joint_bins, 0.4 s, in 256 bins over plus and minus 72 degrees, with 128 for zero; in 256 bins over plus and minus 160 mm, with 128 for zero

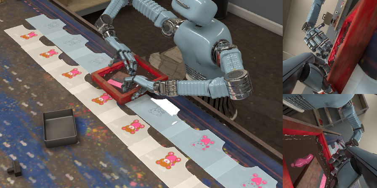R joints 39 109 -20 119 158 -53 -107, 460 -179 71, 45 14 -88, -26 97 2, 108, tips 16 18 125, 25 159 125, 7 159 125, -11 160 120, -28 159 100. L joints 108 77 -100 131 -22 -6 82, 513 -33 31, 50 -24 -83, 0 96 -27, 18, tips 16 -69 128, 25 -102 127, 7 -105 127, -11 -109 122, -27 -102 106. Torso joints 180. Camera 1348 1129 1139, -48 -63 -61, -79 62 -1

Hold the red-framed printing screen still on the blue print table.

128 128 128 128 128 128 128 255 128 128 128 128 128 128 128 128 128 128 128 128 128 128 128 128 128 128 128 128 128 128 7 128 126 127 128 129 128 128 130 128 128 130 128 128 132 128 128
